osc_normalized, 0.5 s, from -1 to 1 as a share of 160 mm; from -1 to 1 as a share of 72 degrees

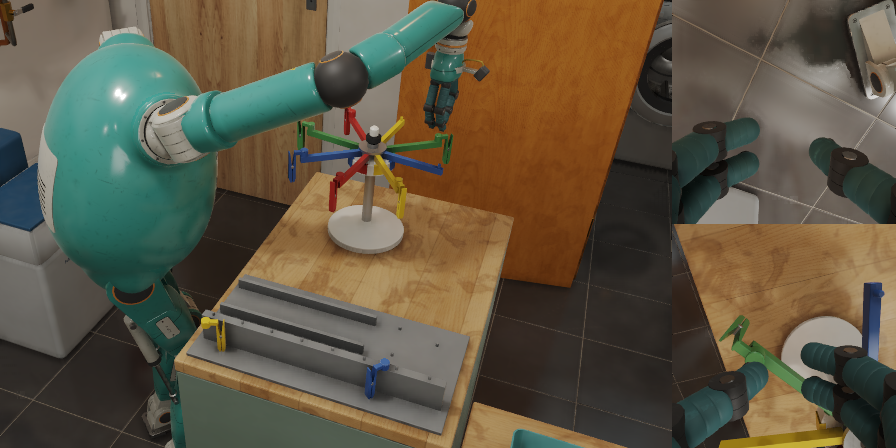R 537 -345 1176, -2 -5 -100, -83 -56 4, 19, tips 0 -18 145, 12 18 146, -12 18 146. L 67 331 372, -7 -6 -100, -36 -93 9, 30, tips 0 24 146, 12 -23 147, -12 -23 147. Base. Camera -249 -1404 1829, 38 72 -58, 90 -44 5

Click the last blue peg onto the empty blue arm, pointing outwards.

[-0.520, -0.597, 0.030, 0.031, -0.079, -0.478, 0.68, 0.000, 0.005, -0.008, 0.000, -0.007, -0.002, 0.000, -0.012, 0.004, 0.000, 0.000, 0.000, 0.000, 0.000, 0.000, 0.52, 0.000, 0.000, 0.000, 0.000, 0.000, 0.000, 0.000, 0.000, 0.000, 0.000, 0.000, 0.000]
